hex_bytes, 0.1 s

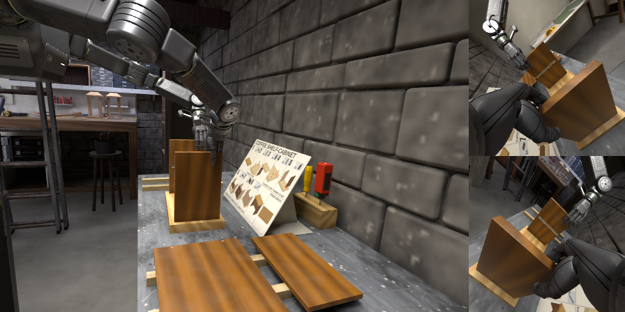R -66 172 821, 0 100 1, -30 -1 95, 38, tips 13 14 104, 18 66 106, 3 65 105, -10 66 102, -23 67 92. L -149 171 1092, 0 100 0, -30 0 96, 40, tips 12 -13 104, 18 -66 106, 4 -65 106, -11 -65 102, -23 -68 92. Base. Camera 406, 1 19 98, 100 -5 0

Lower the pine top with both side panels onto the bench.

8077FF7FE800800800A028008118008007E58008007F18008007F18007FF7F37FF8008008008008008009E78007F280080080C80080080F80080080F80080081780A800800800
